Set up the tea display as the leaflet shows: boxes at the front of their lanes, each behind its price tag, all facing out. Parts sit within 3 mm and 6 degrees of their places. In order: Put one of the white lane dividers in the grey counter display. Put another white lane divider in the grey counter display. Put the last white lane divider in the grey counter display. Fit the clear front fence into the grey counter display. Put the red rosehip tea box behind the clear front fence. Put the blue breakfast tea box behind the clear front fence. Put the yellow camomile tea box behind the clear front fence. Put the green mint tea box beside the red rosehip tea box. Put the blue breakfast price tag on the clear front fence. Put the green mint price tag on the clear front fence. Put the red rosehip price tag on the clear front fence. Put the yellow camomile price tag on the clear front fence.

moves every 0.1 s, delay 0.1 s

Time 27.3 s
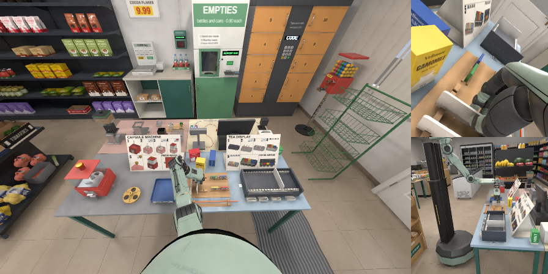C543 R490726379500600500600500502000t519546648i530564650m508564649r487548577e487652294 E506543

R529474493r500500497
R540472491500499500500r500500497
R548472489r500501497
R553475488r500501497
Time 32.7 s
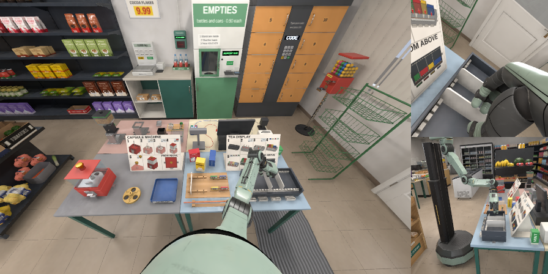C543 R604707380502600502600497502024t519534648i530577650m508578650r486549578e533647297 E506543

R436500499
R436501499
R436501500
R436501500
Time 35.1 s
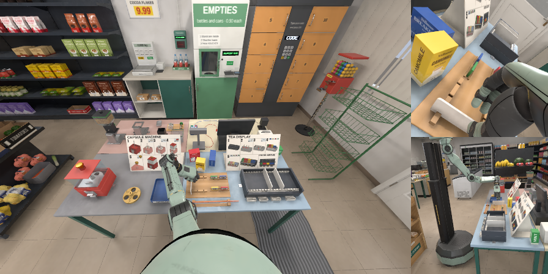C543 R478721379500600500600500502024t519534648i530578650m508578650r487549579e481650296 E506543

R501516500
R500514500t500503500i500496500m500495500
R500511500t500503500i500496500m500495500
R500508500i500496500m500495500
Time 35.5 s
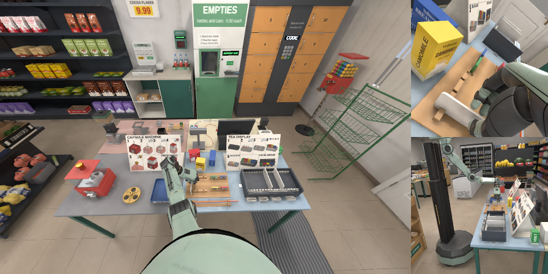C543 R478727379500600500600500502015t519538648i531573650m508572650r487549579e481649298 E506543

Rt500503500i500496500m500495500
R500501500t500503500i500496500m500495500
Rt500503500i500496500m500495500
Rt500503500i500495500m500495500
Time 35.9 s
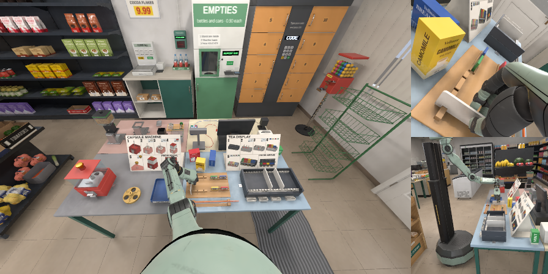C543 R478729379500600500600500502006t519542648i531568650m508566650r487549579e480648298 E506543

Rt500503500i500495500m500497500
R500497500t500501500i500499500m500499499
R500494500t501508497i499498498m499496497r500500498
R502488499t502515495i498495497m499492496r500500496
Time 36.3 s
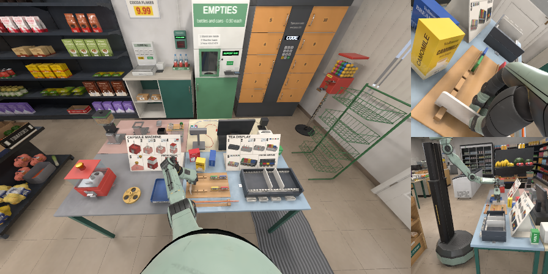C543 R478728379500600500600500502002t519543649i531564650m508564650r487549579e480648298 E506543

R505483498t502518494i498493497m499491496
R515477495r500500496
R527473493i499492497m499491495r500500497
R538472490499499500500r500500497
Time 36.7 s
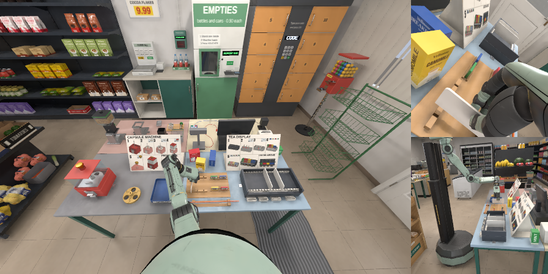C543 R483719378500600500600500502000t520546648i530565649m508563650r487549574e483651294 E506543

R546472488r500501497
R551474487500499499500
R553477488500499499500r500501497
R556481490
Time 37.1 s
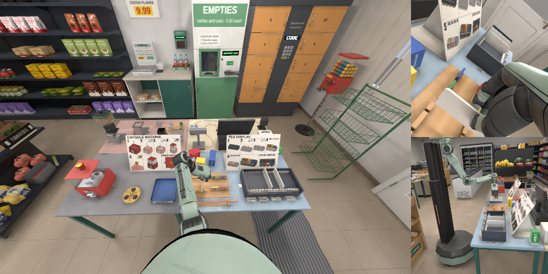C543 R503708373499600500600501504000t520546648i530564649m507563650r487550571e493658285 E506543

R558485491t501515495r500501497
R559490494500499499500
R560494497
R560498499500499499500
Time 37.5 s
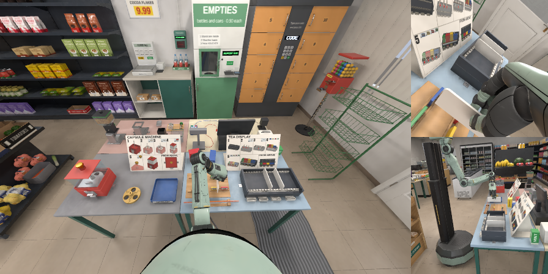C543 R528702370499600500600501505000t520545648i530564649m507562650r487551568e502661280 E506543

R560500502500499499500
R560502506500499499500
R560504508500499499500
R560505510
